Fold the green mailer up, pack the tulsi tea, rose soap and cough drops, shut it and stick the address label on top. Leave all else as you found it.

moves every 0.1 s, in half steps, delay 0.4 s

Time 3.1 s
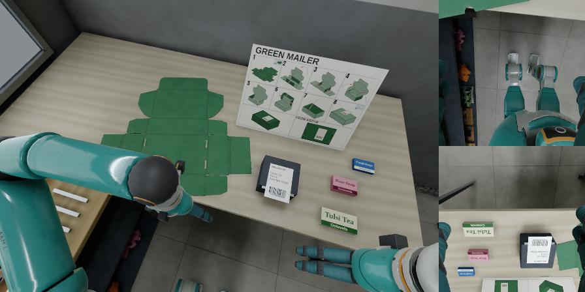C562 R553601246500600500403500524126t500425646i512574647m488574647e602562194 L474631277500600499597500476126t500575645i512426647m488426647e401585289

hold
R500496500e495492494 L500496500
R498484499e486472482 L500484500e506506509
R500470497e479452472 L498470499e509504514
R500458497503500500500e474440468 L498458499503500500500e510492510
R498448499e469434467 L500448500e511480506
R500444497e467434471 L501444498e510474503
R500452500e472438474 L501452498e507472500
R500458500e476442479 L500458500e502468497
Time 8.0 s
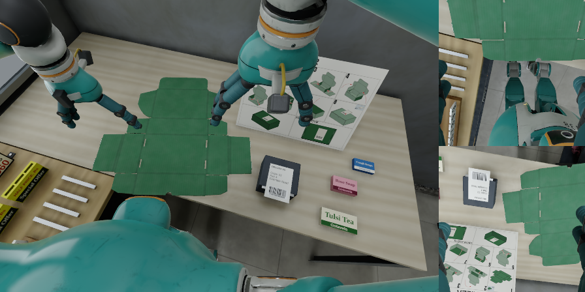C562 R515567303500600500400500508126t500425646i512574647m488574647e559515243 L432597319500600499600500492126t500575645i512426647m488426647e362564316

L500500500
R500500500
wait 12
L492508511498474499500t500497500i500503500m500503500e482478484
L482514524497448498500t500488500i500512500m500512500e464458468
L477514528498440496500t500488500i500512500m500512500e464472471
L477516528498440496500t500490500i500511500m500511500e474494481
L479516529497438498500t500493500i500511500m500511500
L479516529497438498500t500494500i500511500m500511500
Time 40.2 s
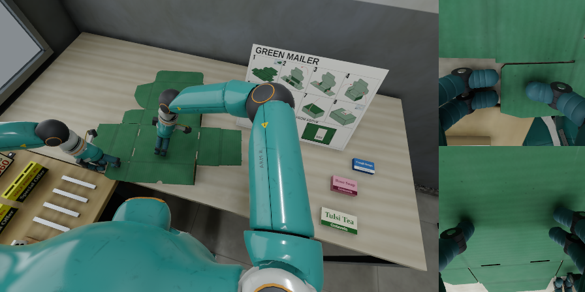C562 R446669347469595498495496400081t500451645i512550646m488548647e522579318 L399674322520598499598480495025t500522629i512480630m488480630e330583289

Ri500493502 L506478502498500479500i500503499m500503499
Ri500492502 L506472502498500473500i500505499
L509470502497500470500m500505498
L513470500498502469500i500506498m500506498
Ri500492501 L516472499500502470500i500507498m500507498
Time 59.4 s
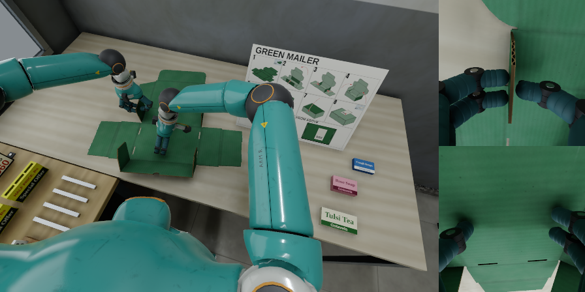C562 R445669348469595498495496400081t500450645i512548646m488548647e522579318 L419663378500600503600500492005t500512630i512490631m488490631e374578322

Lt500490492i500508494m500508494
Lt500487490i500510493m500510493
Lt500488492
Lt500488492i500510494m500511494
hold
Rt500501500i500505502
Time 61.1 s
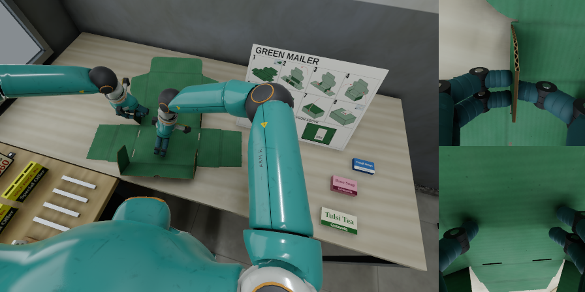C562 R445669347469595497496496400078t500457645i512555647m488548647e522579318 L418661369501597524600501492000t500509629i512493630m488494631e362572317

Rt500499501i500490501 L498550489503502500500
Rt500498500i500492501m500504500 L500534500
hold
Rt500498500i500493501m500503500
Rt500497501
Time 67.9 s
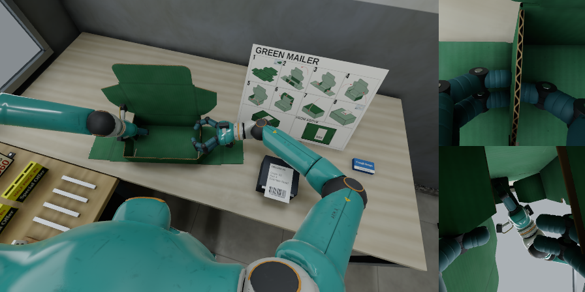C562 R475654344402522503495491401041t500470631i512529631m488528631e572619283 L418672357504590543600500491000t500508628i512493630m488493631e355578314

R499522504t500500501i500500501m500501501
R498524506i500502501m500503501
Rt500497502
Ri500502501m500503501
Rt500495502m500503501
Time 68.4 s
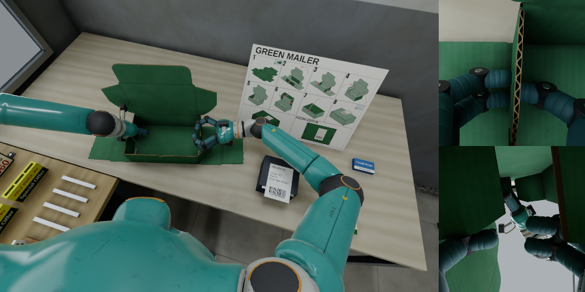C562 R475654346402522503495492400023t500479626i512520628m488519628e570619285 L418672357504590543600500491000t500508628i512493630m488493631e355578314

Rt500495502i500501501
Rm500502501 L500502503500500500500
hold
Rt500496502
hold
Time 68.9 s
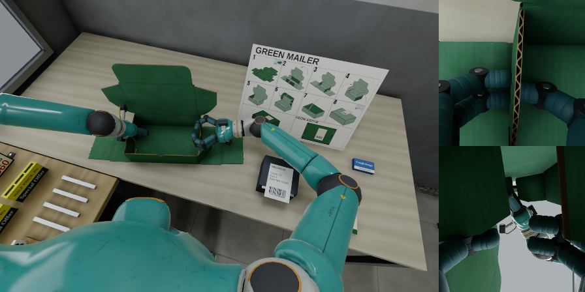C562 R474654347402522503495492400026t500480627i512523630m488522629e569620285 L418672357504590543600500491000t500508628i512493630m488493631e355578314

hold
L500502503
hold
hold
hold
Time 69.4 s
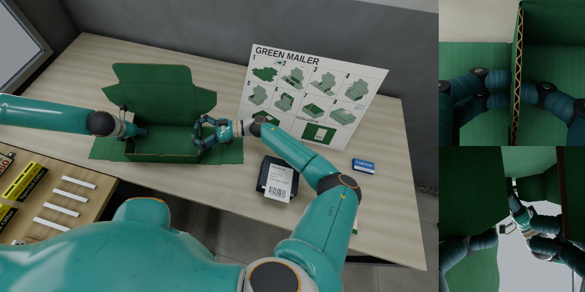C562 R474654347403522503495493400029t500478628i512524630m488524630e569620285 L418671357504590543600500491000t500508628i512493630m488493631e355578314

Lt500492495i500506497m500509494
Lt500498499i500502500m500502499
Lt500501500i500499500m500499500
Lt500503500i500498500m500497500
Rt500496501 Lt500504500i500496500m500497500
Lt500506501i500494500m500493500
Lt500512502i500487500m500488500
Lt500509501i500490500
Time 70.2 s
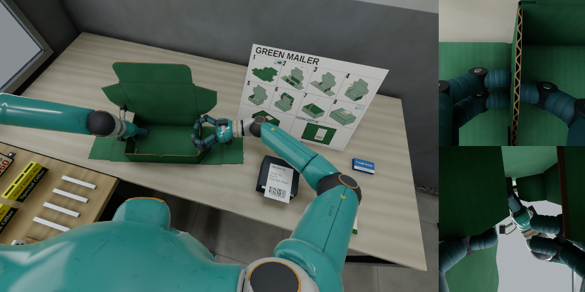C562 R474654347402522503495493400029t500478628i512524630m488524630e569620285 L418671357504590543600500491000t500510628i512492631m488492631e355578314

Ri500501500 Li500493500
hold
hold
Ri500499500
Lm500500499
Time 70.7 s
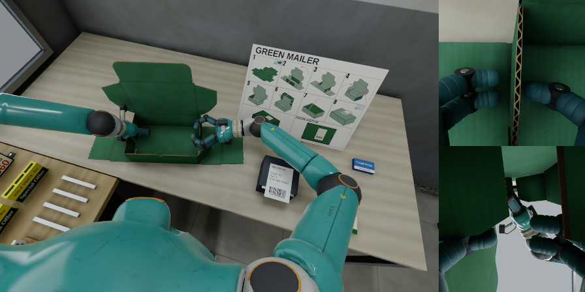C562 R474654347402522503496493400030t500477628i512524630m488524630e569620285 L418671357504590543600500491023t500521629i512481631m488481631e355578314

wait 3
L500492500
L498464496497500500500
L496436492
R503526500 L494420491
L482424491494500498500
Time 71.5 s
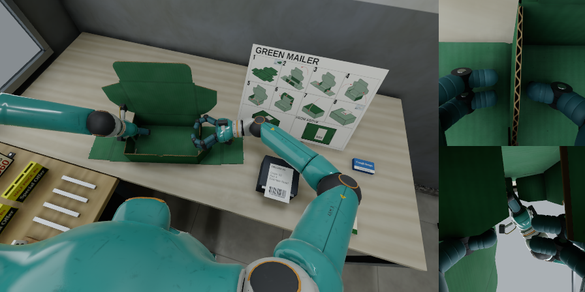C562 R474654347402522503496493400030t500477628i512526630m488524630e569620285 L418671357504590543600500491026t500522629i512479631m488479630e355578314

L448448489480500490500e448452449
L415474487466502482500e431464429
L395492487461502476500e430482423
R501528498 L391504489460502473500
L396518490459502475500
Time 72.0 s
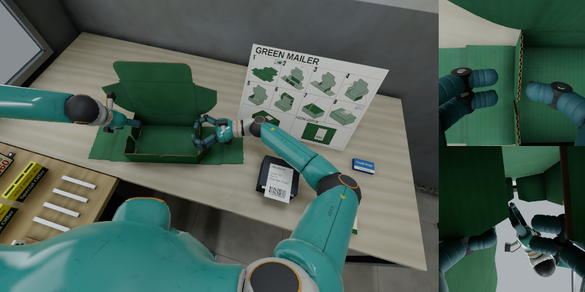C562 R474654347402522503496493400030t500477628i512526630m488524630e569620285 L415653354505592539600498491026t500522629i512479631m488479630e350567309

L410530493464504478500
L438552496479502494500
R504528498 L463566500493502510500
L479576502498500516500
R504530498 L488570503500500513500
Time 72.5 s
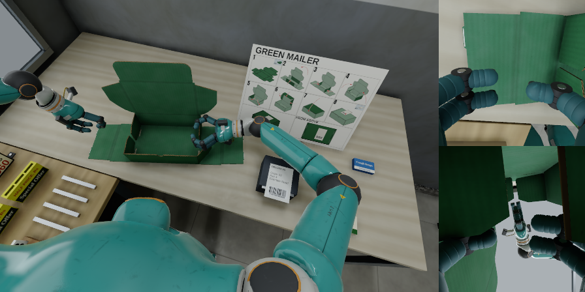C562 R474654347403522503496493400030t500477628i512525630m488524630e569620285 L387654349526596505596474496026t500522629i512479631m488479630e334564292

L493540502501500508500
hold
hold
L500502503
hold
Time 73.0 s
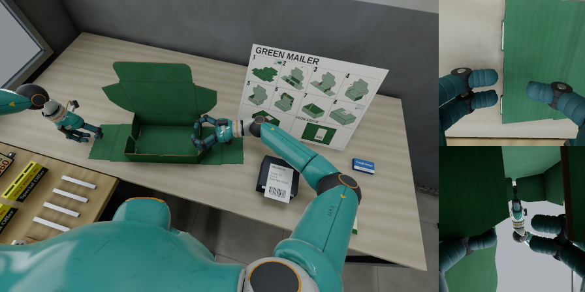C562 R474654347403522503496493400030t500477628i512525630m488524630e569620285 L378671348520598499598480497026t500522629i512479631m488479630e335572295

L504512505
R503532500 L508526506500500497500e509508512
L512526504499500494500
L516512505499500494500
L519504502
L517502500i500499501m500499501
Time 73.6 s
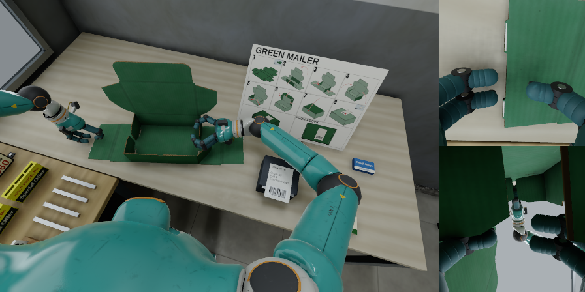C562 R474654347403522503496493400030t500477628i512525630m488524630e569620285 L378672348519598499598481497026t500522629i512479631m488479630e335572296

L513498502
L512492501
L512486501
L510478503
L512474501i500504499m500504499
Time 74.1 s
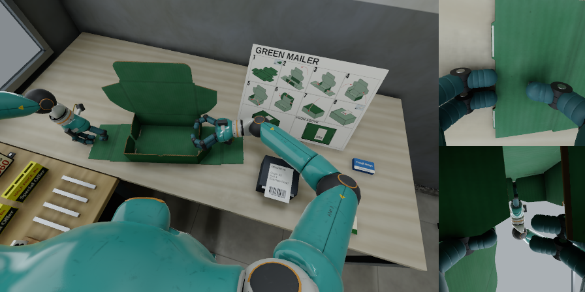C562 R474654347403522503496493400030t500477628i512525630m488524630e569620286 L381674349522598499598478497027t500522629i512478630m488478630e337573297

L514474501i500505498m500505499
L518472503i500506498m500506498
L520470503i500507498m500507498
L526470502m500508498
L529472501i500508497
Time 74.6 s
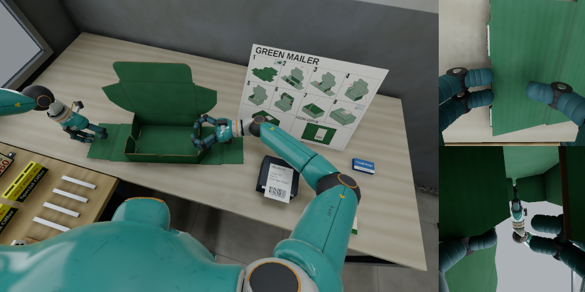C562 R474654347403522503496493400030t500478628i512525630m488524630e569619286 L382670349522598499598478497030t500522629i512475632m488475632e336571297

L532474501m500508498
L534478501i500507498
L534484501
L530488500
L503500502500500497500i500501500
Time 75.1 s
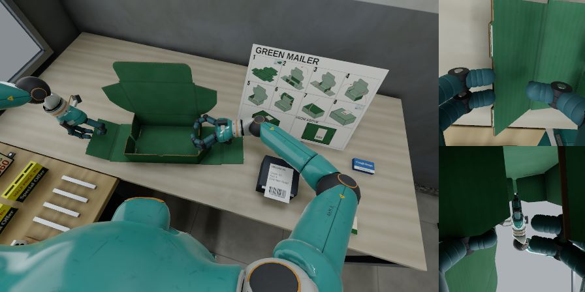C562 R474654347403522503496493400030t500478628i512525630m488524630e569619286 L385662349521598499598479497028t500522629i512477631m488477631e336568296

L468512503499500494500i500499501m500500501
L445526507500500490500i500496501m500496501
L444540505500500487500i500496501
L458554506500500487500m500496501e490522493
L474558505500500487500i500498501
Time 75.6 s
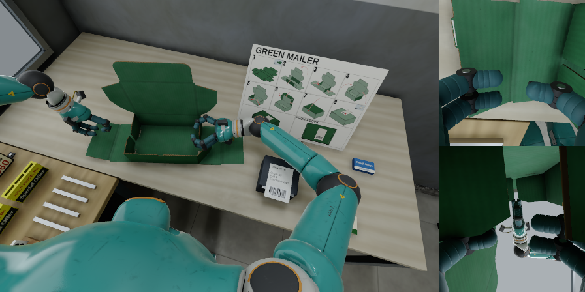C562 R474654347403522503496493400030t500478628i512525630m488524630e569620286 L391657348522597499597478497021t500522629i512484629m488484629e337567296

L486544505
L495518504500500497500
hold
hold
L500502503500500500500
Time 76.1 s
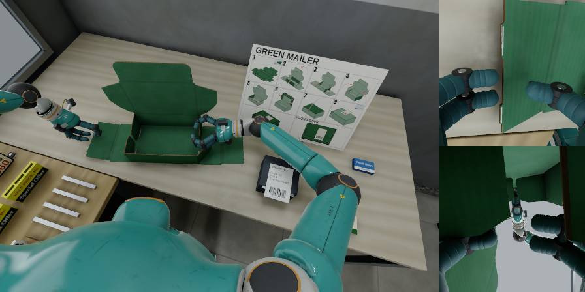C562 R474654347403522503496493400030t500478628i512525630m488524630e569620286 L379668349533594499594467497025t500522629i512480630m488480630e333572293

hold
L506504502500500497500
L522508501499500492500
L533508502500500487500
L533500502499500482500
L529490501500500477500
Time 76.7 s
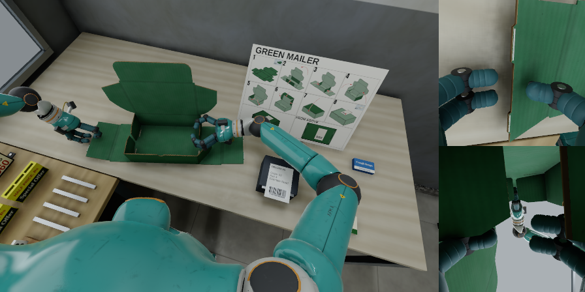C562 R474654347403522503496493400030t500478628i512525630m488524630e569620286 L378670349534594499594466497026t500522629i512479631m488479631e333574293

L526480502499500472500
L523470502498500469500
L523462502498500466500
L526456502498500469500
L526448502499500474500
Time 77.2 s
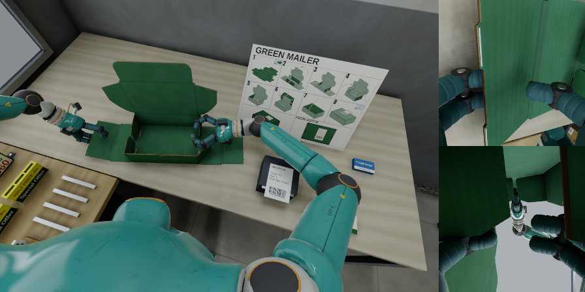C562 R474654347403522503496493400030t500478628i512525630m488524630e569620286 L387669348549587499587451497026t500522629i512479631m488479631e333577293

L526442502502498481500
L529444501504494488500
R502532497 L534448501507492490500t500501501i500499500m500499500
L542452501510490487500t500501500
L549456501508490483500t500502500i500498499m500499499
